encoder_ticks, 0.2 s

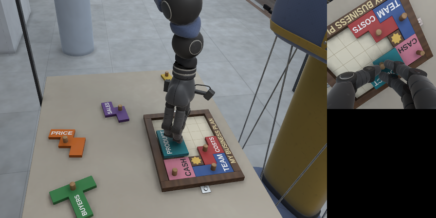R joints 86 28 -107 121 -69 -17 142, 588 -18 53, 8 11 -99, 78 61 13, 0, tips 0 -12 176, 15 15 178, -15 4 175. Torso joints 777. Camera 945 508 620, -40 -69 -61, -88 46 6
3030,2367,836,3425,1257,1854,3664,0,0,-12,176,15,15,178,-15,4,175,777

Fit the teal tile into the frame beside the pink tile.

3024,2367,834,3421,1261,1848,3658,0,0,-6,173,15,4,174,-15,4,175,777
